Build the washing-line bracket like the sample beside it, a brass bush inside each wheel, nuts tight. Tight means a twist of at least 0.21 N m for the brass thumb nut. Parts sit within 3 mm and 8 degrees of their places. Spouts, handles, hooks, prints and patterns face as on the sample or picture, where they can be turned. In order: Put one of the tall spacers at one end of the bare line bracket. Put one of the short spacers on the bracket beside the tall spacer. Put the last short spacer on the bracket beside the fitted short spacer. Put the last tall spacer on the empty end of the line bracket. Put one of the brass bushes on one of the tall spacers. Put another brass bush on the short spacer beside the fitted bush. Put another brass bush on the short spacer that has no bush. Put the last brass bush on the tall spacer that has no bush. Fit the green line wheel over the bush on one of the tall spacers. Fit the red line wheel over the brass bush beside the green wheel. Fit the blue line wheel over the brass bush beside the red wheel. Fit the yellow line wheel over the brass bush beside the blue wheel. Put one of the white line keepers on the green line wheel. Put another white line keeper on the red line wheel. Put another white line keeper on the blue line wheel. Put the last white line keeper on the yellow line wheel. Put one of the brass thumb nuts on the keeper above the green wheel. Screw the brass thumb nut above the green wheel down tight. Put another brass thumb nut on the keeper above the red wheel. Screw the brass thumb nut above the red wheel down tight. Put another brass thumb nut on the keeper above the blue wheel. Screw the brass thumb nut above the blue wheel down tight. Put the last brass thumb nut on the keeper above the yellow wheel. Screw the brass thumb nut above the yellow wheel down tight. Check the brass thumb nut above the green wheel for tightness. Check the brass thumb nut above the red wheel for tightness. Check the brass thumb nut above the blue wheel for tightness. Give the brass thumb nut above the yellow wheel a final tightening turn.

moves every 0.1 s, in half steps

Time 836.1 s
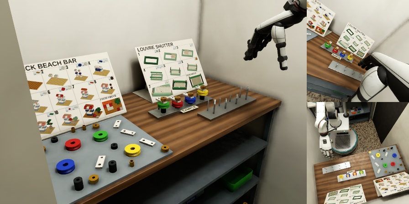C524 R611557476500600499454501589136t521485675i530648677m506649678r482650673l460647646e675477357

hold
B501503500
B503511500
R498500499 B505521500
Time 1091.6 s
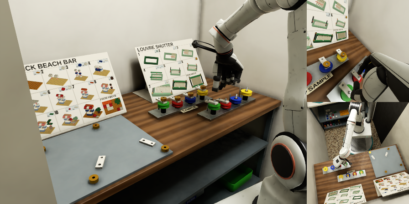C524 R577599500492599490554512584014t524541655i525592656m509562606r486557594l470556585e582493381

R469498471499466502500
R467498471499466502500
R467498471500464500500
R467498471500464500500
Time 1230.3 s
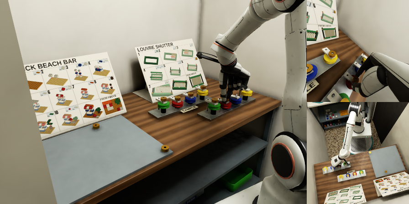C524 R589607504500600500566500575011t521543677i522588679m509563599r486559589l469558580e583494385

Rt500497500i501504500
R498498499t495499500i506502500
Rt488502500i512498500
Rt483507500i515493500
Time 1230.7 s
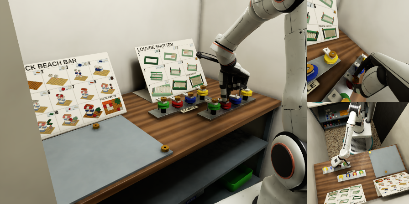C524 R588607504499600500566500575013t512542677i531590679m509563599r486559589l469558580e582494385

Rt486509499i513492499
Rt495509499i505492499
Rt504510499i498490498
Rt509511499i494489498
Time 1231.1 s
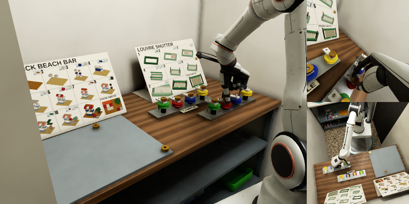C524 R588607504499600500566500575000t504552677i539579678m509563599r486559589l469558580e582494385

Rt510507500
Rt510506500i495493498
Rt511506499i495494497
Rt511507498i494494497
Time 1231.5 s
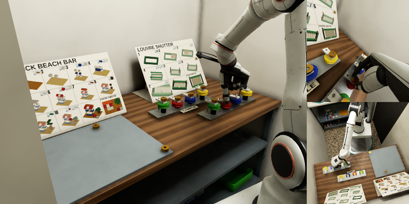C524 R588607504499600500566500575001t508550677i535582679m509563599r486559589l469558580e582494385

Rt511507498i493494497
Rt512508497i493493496
Rt512509497i493492497
Rt511510497i494491497
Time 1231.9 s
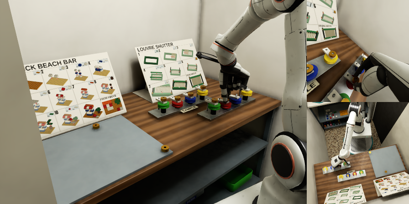C524 R588607504499600500566500575008t516546677i526586679m509563599r486559589l469558580e582494385

Rt510511497i496490497
Rt504500500i497501500
Rt503497500i499503500
Rt501496499i499505500
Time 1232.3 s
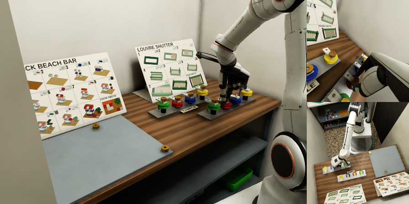C524 R588607504499600500566500575012t521543677i522589679m509563599r486559589l469558580e582494385

Rt497497499i503503499
Rt490500500i510500500
Rt485505500i515495500
Rt485509500i515492500
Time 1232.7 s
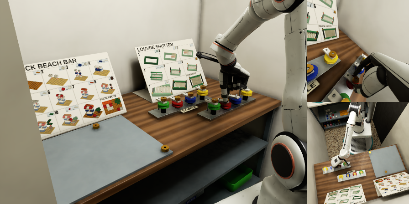C524 R588607504499600500566500575010t508544677i535588679m509563599r486559589l469558580e582494385

Rt492509500i508492500
Rt500510500i500491499
Rt507511499i494489498
Rt509511499i494489497
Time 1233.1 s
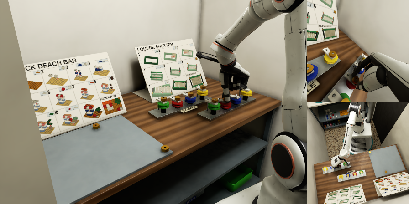C524 R588607504499600500566500575000t505552677i538580679m509563599r486559589l469558580e582494385

Rt509506499i495493497
Rt510506499
Rt511506498i495494497
Rt512506498i494494497
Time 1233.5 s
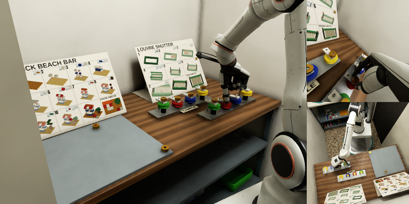C524 R588607504499600500566500575001t508550677i535582679m509563599r486559589l469558580e582494385

Rt513507498i493493497
Rt513508498i492492497
Rt513510497i493491497
Rt512511497i495490497
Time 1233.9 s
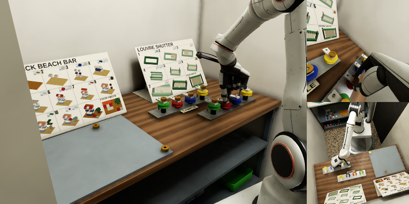C524 R588607505499600500566500575009t516544677i525587679m509563599r486559589l469558580e582494385

hold
Rt504499499i498502499
Rt502497499i499504499
Rt500497499i501504499
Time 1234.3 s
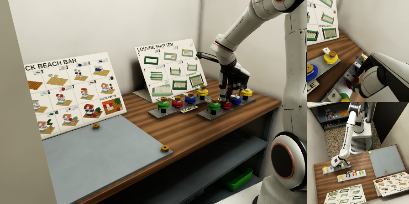C524 R588607504499600501566500575014t521542677i522590678m509563599r486559589l469558580e582494385

Rt494499500i507501500
R501500498t486503500i513497500
Rt483508500i515493500
Rt488510500i511491500
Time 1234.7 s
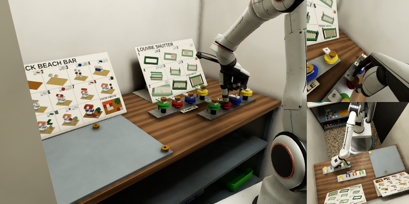C524 R588607504499600500566500575008t505545677i538586678m509563599r486559589l469558580e582494385

Rt497510500i503491500
Rt506511499i497490498
Rt509511499i494489497
Rt510507500i495492498
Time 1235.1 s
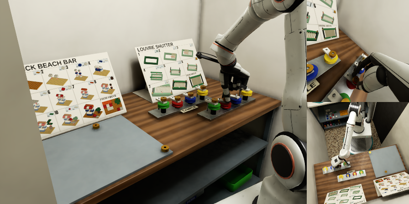C524 R588607504499600500566500575000t504552677i538580679m509563599r486559589l469558580e582494385

Rt510506499i495493497
Rt511506499i494493497
Rt512507498i494493497
Rt512507498i493493497
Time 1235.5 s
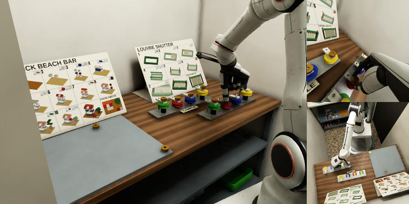C524 R588607504499600500566500575004t510548677i533584679m509563599r486559589l469558580e582494385

Rt512508497i493492496
Rt512510497i494491496
Rt511511497i495490497
Ri497490497
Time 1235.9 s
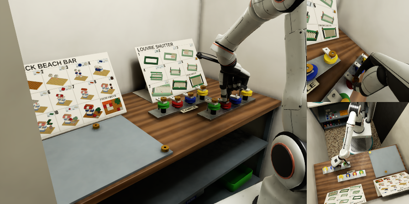C524 R588608504499600500566500575008t519545677i524587679m509563599r486559589l469558580e583494385

Rt504499499i497501500
Rt502496499i499504499
Rt501496499i500505499
Rt496498500i504503500
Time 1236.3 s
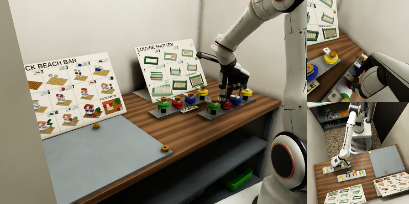C524 R588607505499600500566500575014t521541676i523591678m509563599r486559589l469558580e582494385

Rt489501500i511499500
Rt484506500i515494500
Rt485509500i514491500
Rt493509500i506492500
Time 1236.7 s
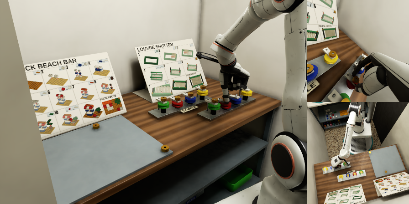C524 R588607504499600500566500575005t503547677i540584679m509563599r486559589l469558580e582494385

Rt502510500i498491499
Rt508511499i494489497
Rt510507500i495492498
Ri496493498
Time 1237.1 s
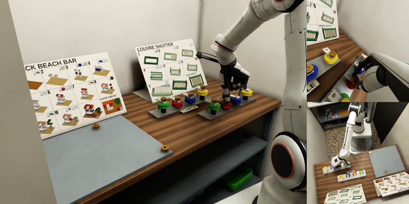C524 R588607504499600500566500575000t505552677i537580678m509563599r486559589l469558580e582494385

Rt510506499i495494498
Rt511506498i495494497
Rt512506498i494494497
Rt513507497i493493496
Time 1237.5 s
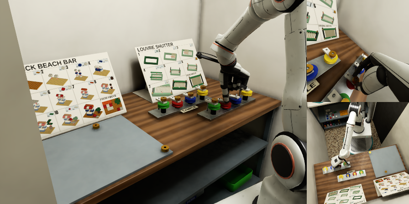C524 R588607504499600500566500575004t510548677i532584679m509563599r486559589l469558580e582494385

Rt513508497i493492497
Rt513510497i494491497
Rt511511497i495490497
Rt505500500i496501500
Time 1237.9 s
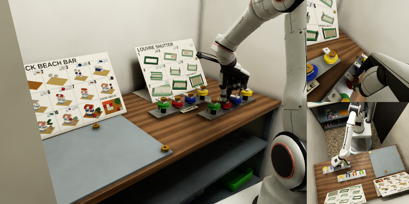C524 R588607504499600501566500575010t520544677i523587679m509563599r486559589l469558580e582494385

Rt503498500i498502500
Rt501496500i500504500
Rt498497499i502503499
Rt491500499i508501499
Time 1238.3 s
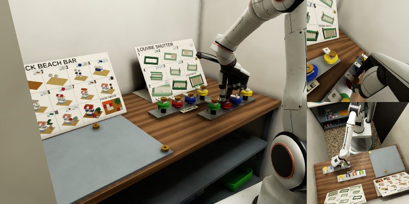C524 R588607504499600500566500575015t520541677i523591678m509563599r486559589l469558580e582494385

Rt485505500i514497500
Rt484508500i515493500
Rt490509500i510492500
Rt499510499i502491499
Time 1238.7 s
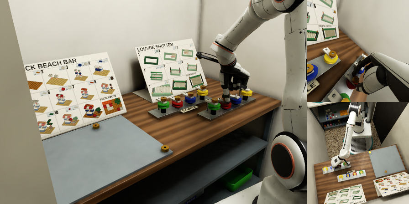C524 R588607504499600500566500575003t502549677i540583678m509563599r486559589l469558580e582494385

Rt507511499i496489498
Rt509511499i493489497
Rt510507500i495492498
Ri495493498
